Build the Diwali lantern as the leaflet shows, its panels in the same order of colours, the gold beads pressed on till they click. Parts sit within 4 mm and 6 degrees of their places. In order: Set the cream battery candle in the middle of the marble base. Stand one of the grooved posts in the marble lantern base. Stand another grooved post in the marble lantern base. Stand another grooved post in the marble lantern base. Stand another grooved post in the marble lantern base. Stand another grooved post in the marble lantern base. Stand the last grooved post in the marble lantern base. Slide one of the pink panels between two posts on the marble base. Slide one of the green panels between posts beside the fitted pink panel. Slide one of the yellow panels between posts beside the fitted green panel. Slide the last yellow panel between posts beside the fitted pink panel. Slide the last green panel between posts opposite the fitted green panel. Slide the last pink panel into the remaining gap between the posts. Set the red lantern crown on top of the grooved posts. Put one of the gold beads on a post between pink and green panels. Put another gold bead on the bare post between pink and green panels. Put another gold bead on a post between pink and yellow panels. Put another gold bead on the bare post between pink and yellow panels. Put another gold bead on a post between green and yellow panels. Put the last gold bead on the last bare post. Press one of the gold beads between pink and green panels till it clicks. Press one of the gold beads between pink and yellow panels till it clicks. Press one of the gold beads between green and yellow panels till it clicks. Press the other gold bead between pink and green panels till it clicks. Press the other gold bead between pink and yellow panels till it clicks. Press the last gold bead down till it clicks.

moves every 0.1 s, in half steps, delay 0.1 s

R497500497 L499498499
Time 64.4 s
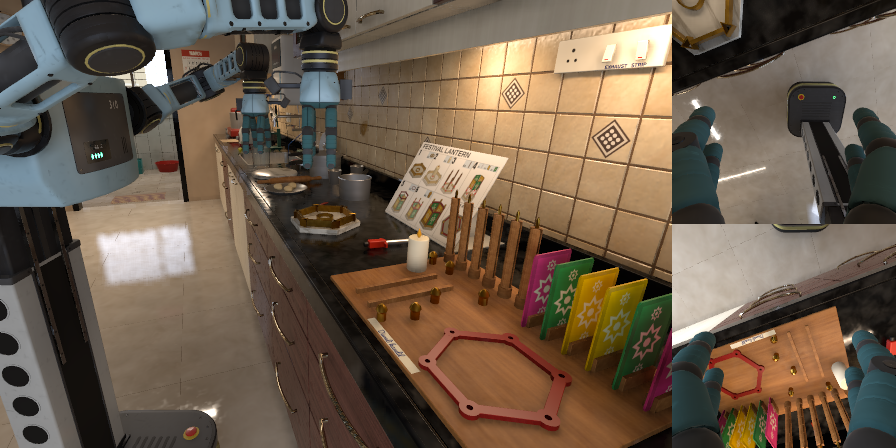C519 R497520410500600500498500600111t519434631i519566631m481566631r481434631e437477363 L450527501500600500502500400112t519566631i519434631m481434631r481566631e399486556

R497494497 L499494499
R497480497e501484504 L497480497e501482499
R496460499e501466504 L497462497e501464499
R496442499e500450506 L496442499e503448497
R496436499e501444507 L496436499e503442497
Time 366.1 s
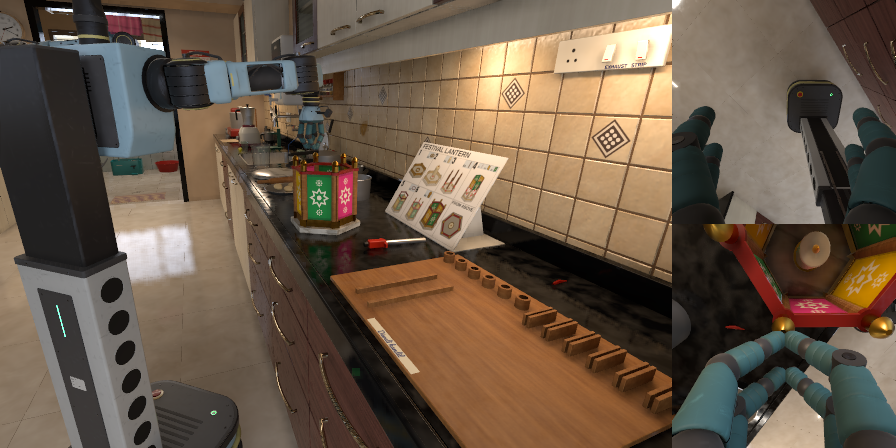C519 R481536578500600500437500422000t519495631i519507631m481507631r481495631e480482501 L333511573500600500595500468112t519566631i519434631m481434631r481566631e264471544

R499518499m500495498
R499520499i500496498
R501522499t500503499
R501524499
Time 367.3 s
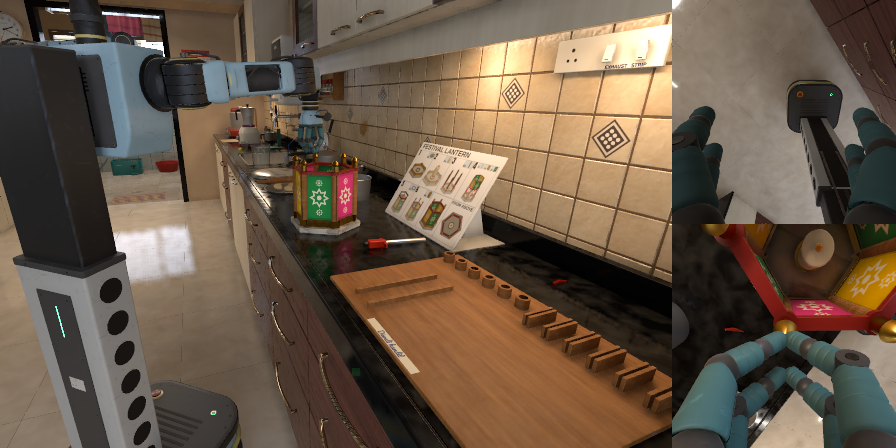C519 R481539579502600500438501422000t519495630i519508631m481507631r481495631e479484502 L333511573500600500595500468112t519566631i519434631m481434631r481566631e264471544

R484470474i500490497m500490496r500511496
R463474450i500490496r500510495
R439484422t500507497i500488495m500488495r500511494
R425494405i500487494m500487494r500512493
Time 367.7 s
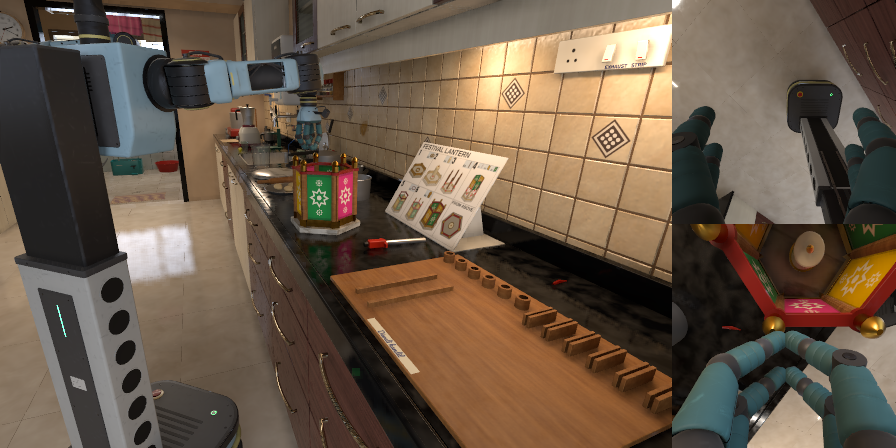C519 R478536575501600500437501422000t519495631i519507631m481507632r481496632e481481499 L333511573500600500595500468112t519566631i519434631m481434631r481566631e264471544

R425498405t500508496i500486493m500486493r500514493
R435500415t500509495i500485492m500485492r500515492
R454500441t500510495i500484492m500484492r500516492
Rt500510495i500483491m500483491r500517491
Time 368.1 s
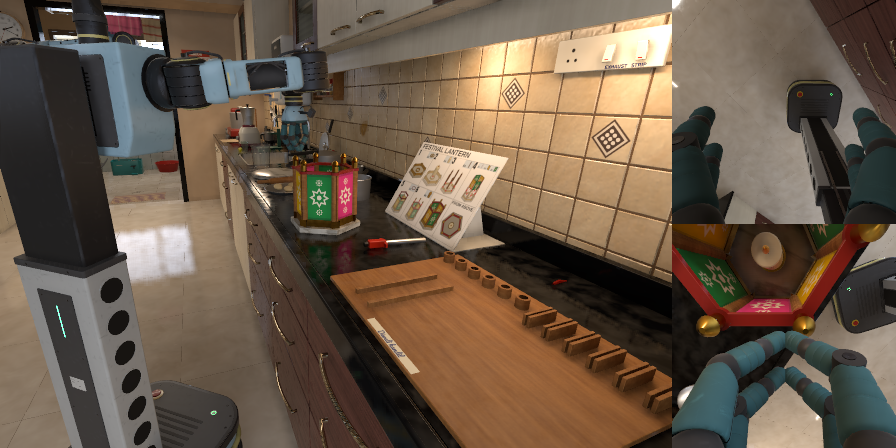C519 R468535562501600501437501422000t519496631i519507631m481506631r481496631e487481488 L333511573500600500595500468112t519566631i519434631m481434631r481566631e264471544

Rt500504498i500492496m500492496r500508496
Rt500501499i500496498m500496498r500504498
hold
Ri500496498m500496498
R500500497t500502499
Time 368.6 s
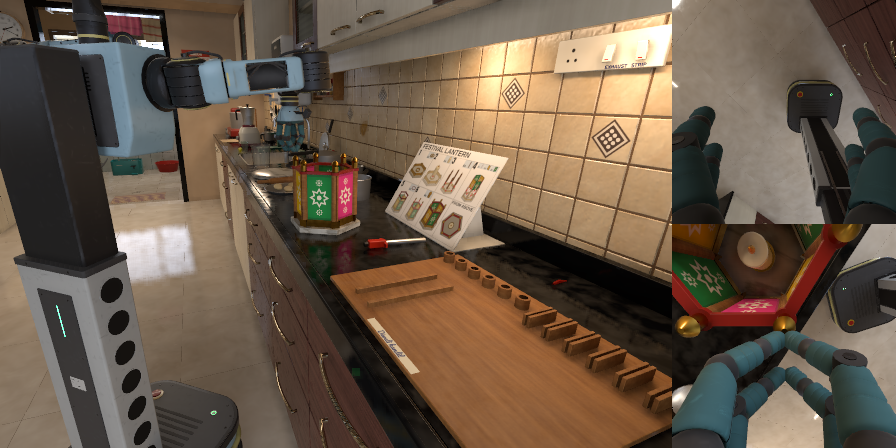C519 R465535559501600500437501422000t519494631i519507631m481507631r481495631e488481486 L333511573500600500595500468112t519566631i519434631m481434631r481566631e264470544

R499508496
R499516496r500504498
R499520496
R500522497
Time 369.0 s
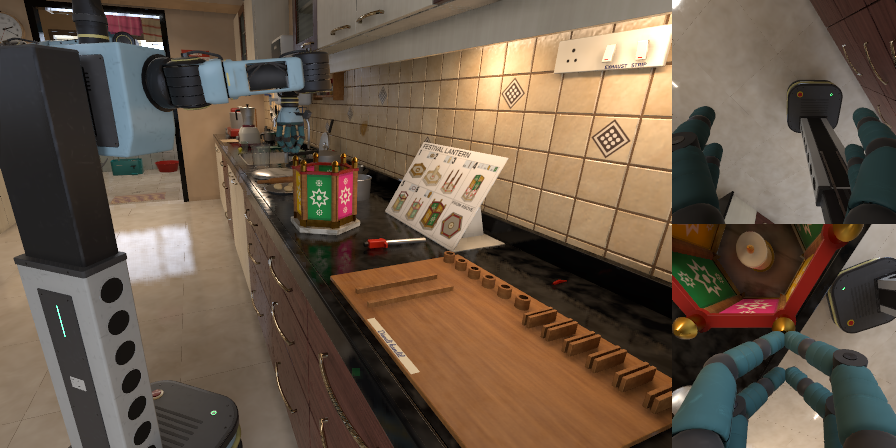C519 R465537559500600500438500422000t519494631i519507631m481507631r481495631e488482486 L333511573500600500595500468112t519566631i519434631m481434631r481566631e264470544

R501524499m500496498
R501524499i500497498
R501528499t500504498i500493497m500492496r500509496
R504534499t500505498i500492497
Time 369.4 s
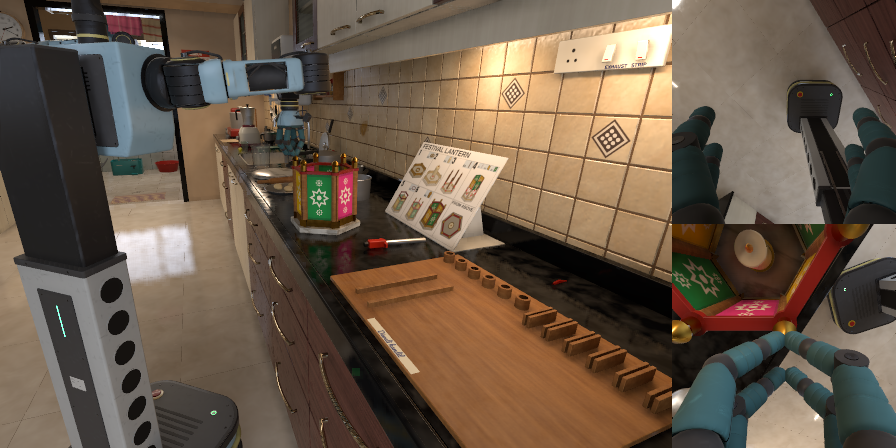C519 R465539559501600500437501422000t519494631i519508630m481507631r481495631e488483486 L333511573500600500595500468112t519566631i519434631m481434631r481566631e264470544

Rt500506498r500510496
R506528500i500491497
R504518499t500507498m500491496
R503504497t500506498i500492497m500491496r500509496
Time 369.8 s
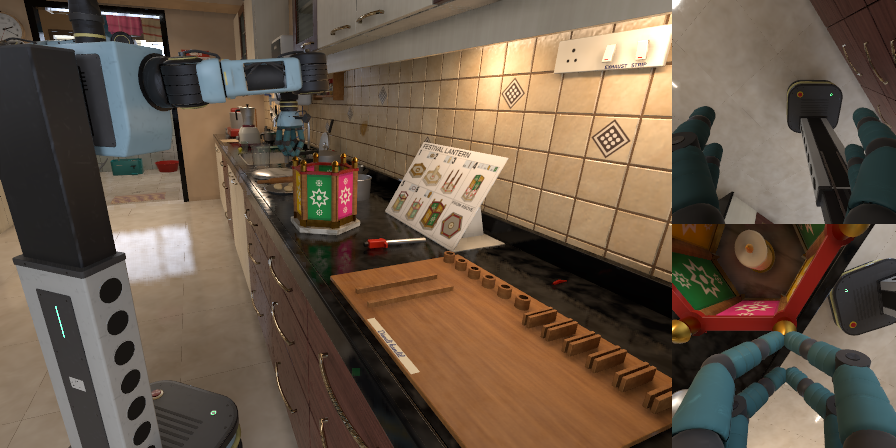C519 R465539559502600500437501422000t519493630i519508630m481507631r481496631e488483486 L332511572501600500595499468112t519566631i519434631m481434631r481566631e264470544

R501488496t500507498i500491497r500510496
R502474493
R508470470t500507498i500490497m500490497
R517476442i500491497m500489496r500509495
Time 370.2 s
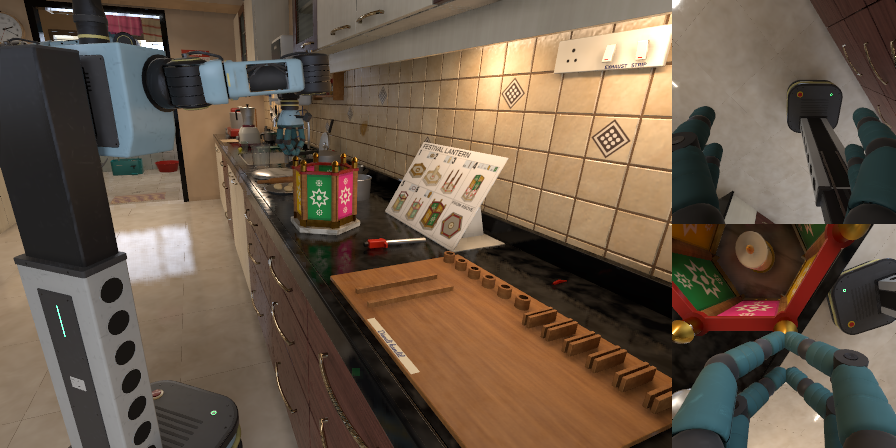C519 R466538559501600500437500422000t519495630i519506630m481507631r481496631e488483486 L334511573500600500595500468112t519566631i519434631m481434631r481566631e264471544

R530486410t500507497i500489496m500488495r500510494
R540494389t500508497i500488495m500487494r500512494
R542498388t500509496i500487494m500486493r500513493
R537500400t500510496i500486493m500485493r500515493
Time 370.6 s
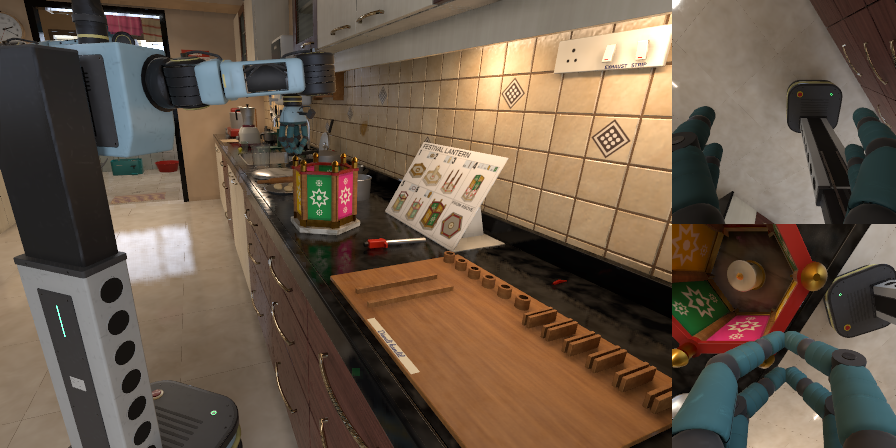C519 R470535546501600501437501422000t519495631i519506631m481507631r481496631e491483475 L333511573500600500595500468112t519566631i519434631m481434631r481566631e264471544

R525500431t500510495i500484492m500484492r500516492
Ri500484491m500483491r500517491
Rt500504498i500492497m500492497r500508496
Rt500502499i500496498m500496498r500504498
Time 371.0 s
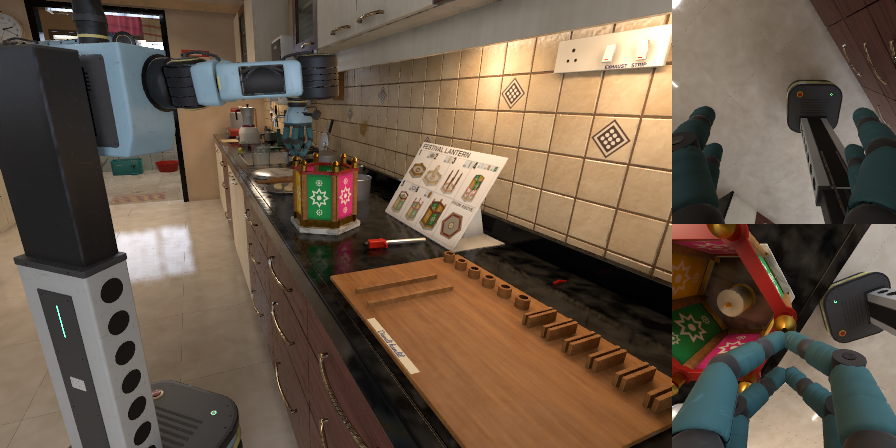C519 R474535536500600501438501422000t519496631i519506631m481507631r481496631e493485462 L333511573500600500595500468112t519566631i519434631m481434631r481566631e264470544

Rt500502499i500497498
hold
R499500496t500502498r500504497
R500506497
R500514497499500501500t500502499m500496498
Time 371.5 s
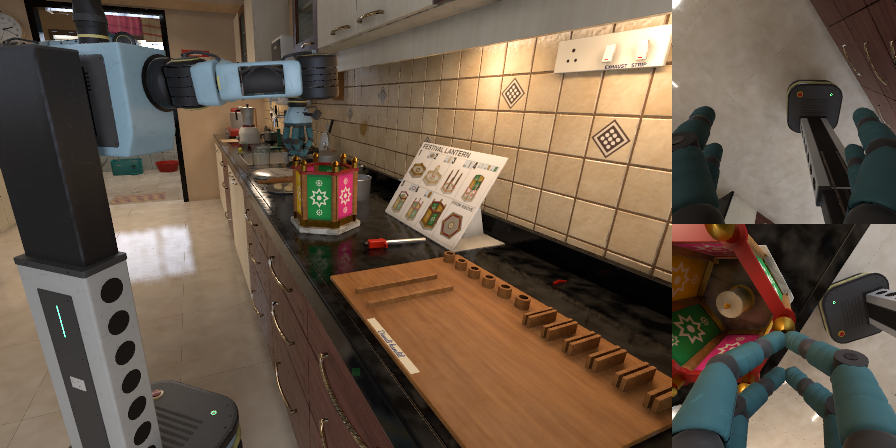C519 R474535536500600500437500422000t519494631i519507631m481507631r481495631e493485461 L333511573500600500595500468112t519566631i519434631m481434631r481566631e264470544

R500520497t500502499r500504498
R500522497
R501524499
R501524499
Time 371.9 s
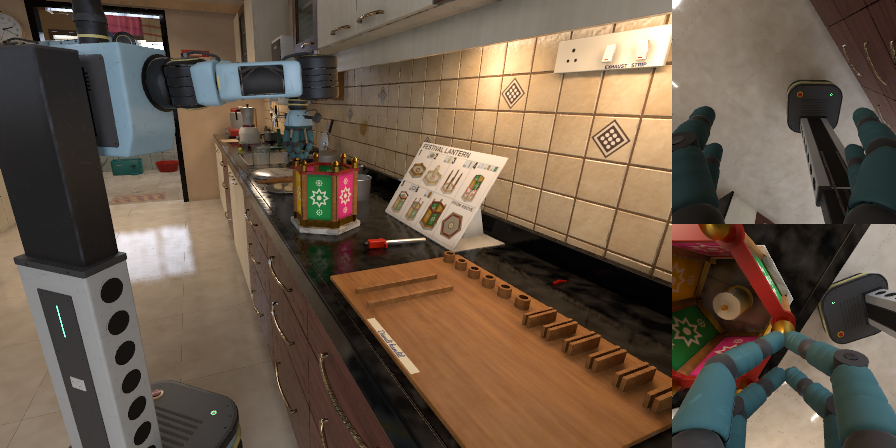C519 R474538535500600499437499422000t519494630i519507630m481507631r481494631e493486461 L333511573500600500595500468112t519566631i519434631m481434631r481566631e264470544

R501528499t500505498i500493497m500493496r500509496
R503532497i500492497m500492496r500510496
R504532499
R504528499t500505499m500492497
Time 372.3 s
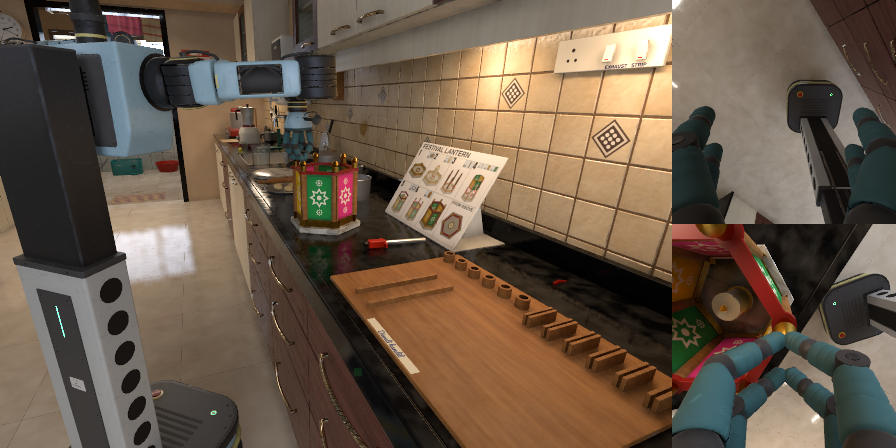C519 R474539535501600500437500422000t519494630i519507630m481507630r481495631e493486462 L332511572501600500595499468112t519566631i519434631m481434631r481566631e264470544

R504518499
R503504497i500491498m500491497r500510496
R503488497m500491497r500509496
R506474497t500506498i500490497m500490496r500510496
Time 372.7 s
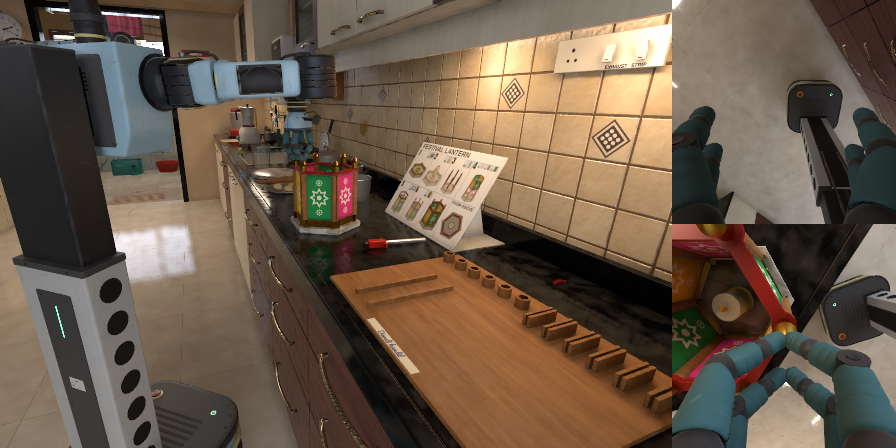C519 R474539536501600499438500422000t519495630i519508630m481507631r481496631e493486462 L333511573501600500595499468112t519566631i519434631m481434631r481566631e264470544

R526472492t500506498
R551476487t500506498i500490496
R584486480t500507497i500489495m500488495r500511495
R611494479t500508497i500488495m500487495r500512494
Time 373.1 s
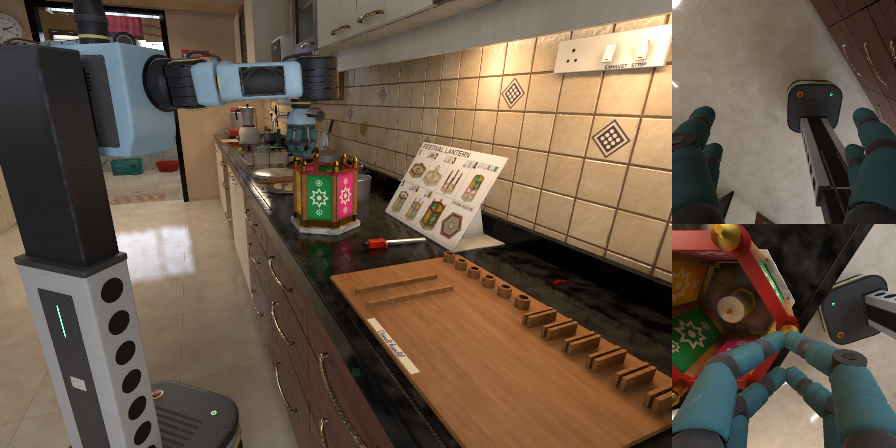C519 R478536535500600499437499422000t519495631i519507631m481507631r481496631e493486460 L333511573500600500595500468112t519566631i519434631m481434631r481566631e264471544

R616498480t500509496i500486494m500486494r500514493
R604500481t500509496i500485493m500485493r500515493
R570500486t500510495i500484492m500484491r500516491
R537500489t500507496i500488493m500487493r500513493
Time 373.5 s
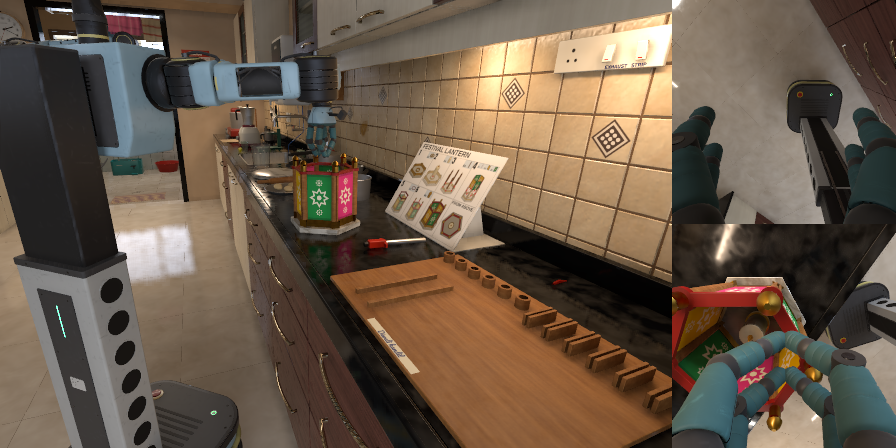C519 R494535532499600499437499422000t519495631i519506631m481507631r481496631e493487456 L333511573500600500595500468112t519566631i519434631m481434631r481566631e264470544

Rt500502499i500496498m500495498r500505498
Rm500496498r500504498
Rt500502499
hold
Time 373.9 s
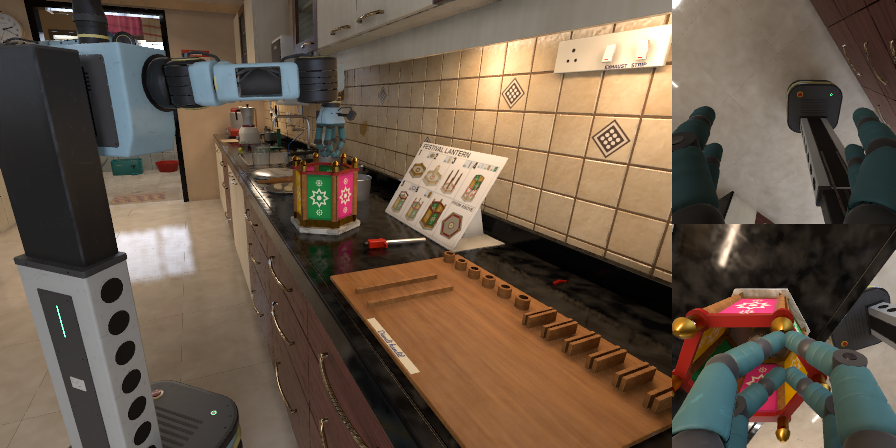C519 R499535531499600499438499422000t519495631i519507631m481507631r481495631e493487455 L333511573500600500595500468112t519566631i519434631m481434631r481566631e264470544

R500500500t500502499i500496498
R499506501501500499500
R499514501m500496498
R499518501r500504498
R500520500501502499500
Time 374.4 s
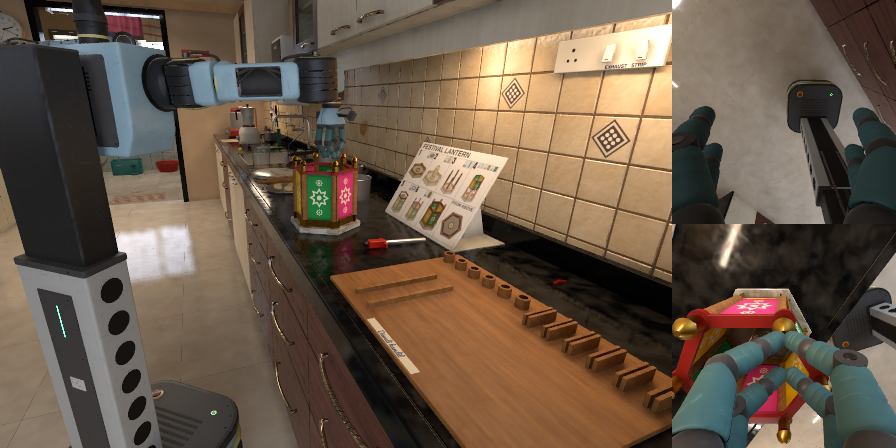C519 R499536532500600500437500422000t519494631i519507631m481507631r481495631e493487456 L333511573500600500595500468112t519566631i519434631m481434631r481566631e264470544

R500522500
R501524499t500502499
R501528499t500505498i500493497m500492496r500509496
R503532497i500492497
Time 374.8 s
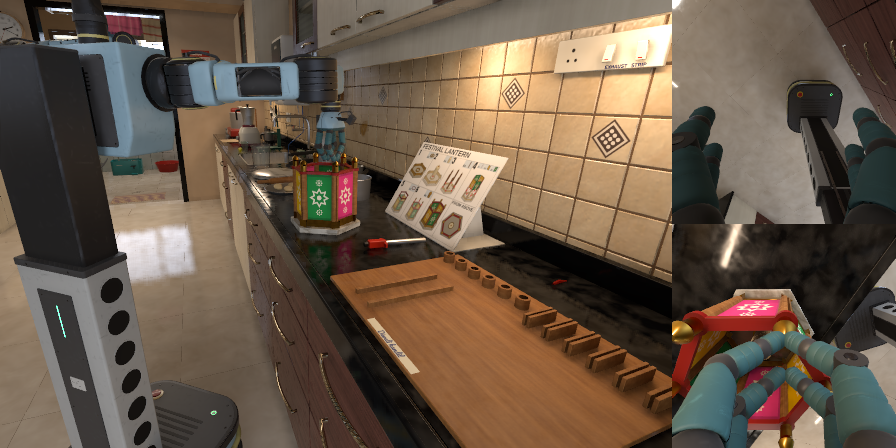C519 R499539532501600500437501422000t519494631i519507630m481508631r481495631e493487456 L333511573500600500595500468112t519566631i519434631m481434631r481566631e264470544

R504532499m500492496r500510496
R506528497i500491497
R504518499t500506498m500491496
R504504499i500492497m500491496
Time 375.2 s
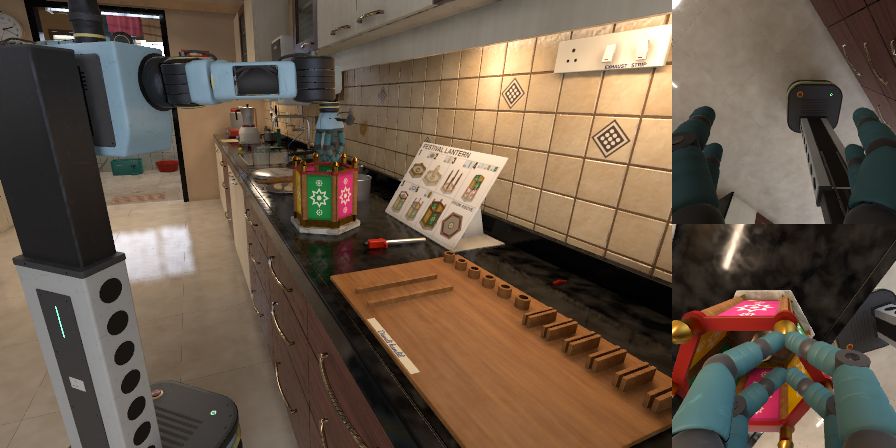C519 R499539532502600500437502423000t519494630i519508630m481508631r481496631e493488456 L332511572501600500595499468112t519566631i519434631m481434631r481566631e264470544

R501488499i500491497e497492497
R503472503e497488500
R515470519t500506498i500490497m500490497r500510496e500482520
R532474539m500489496e501484544
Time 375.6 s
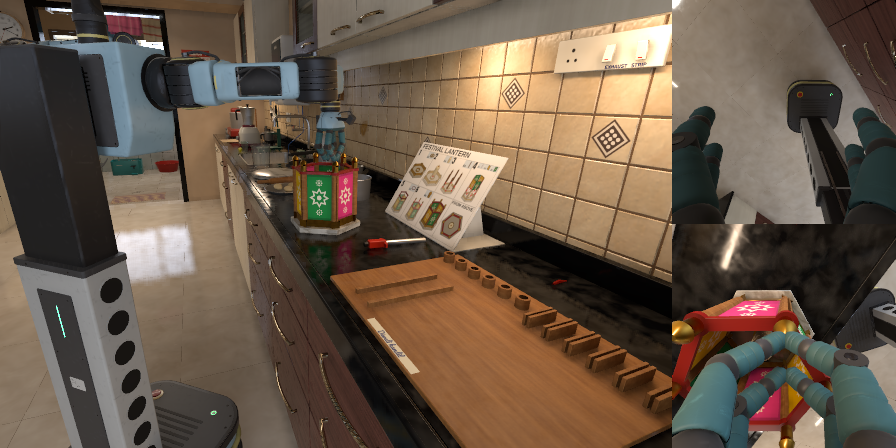C519 R499538532501600500437500423000t519495630i519506630m481508631r481496631e493487456 L334511573500600500595500468112t519566631i519434631m481434631r481566631e264470544

R552486566t500507497i500489495m500488495r500511494
R569494586t500508497i500488495m500487494r500512494
R573498590t500509496i500486494m500486493r500513493
R564498580i500485493m500484492r500514492
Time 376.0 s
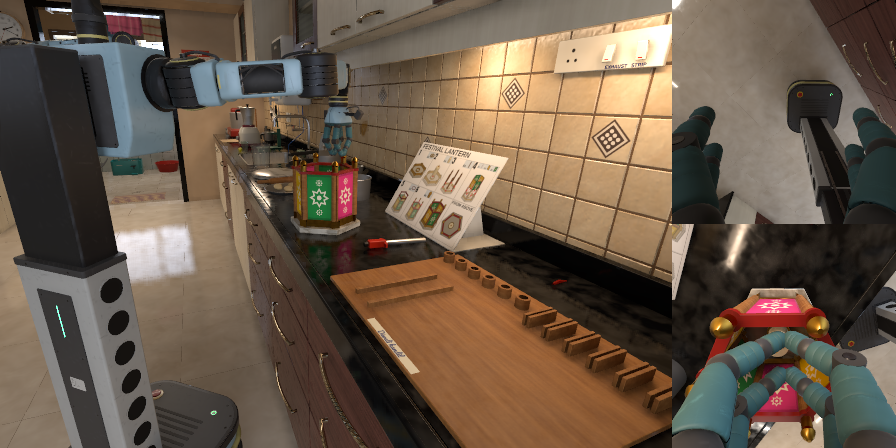C519 R506535540500600500437500422000t519495631i519507631m481507631r481496631e493484465 L333511573500600500595500468112t519566631i519434631m481434631r481566631e264471544

R543498553t500510495i500484492m500483492r500516491
Rt500508496i500488494m500487494r500512493
R507498510t500502499i500496498m500495498r500504498
hold
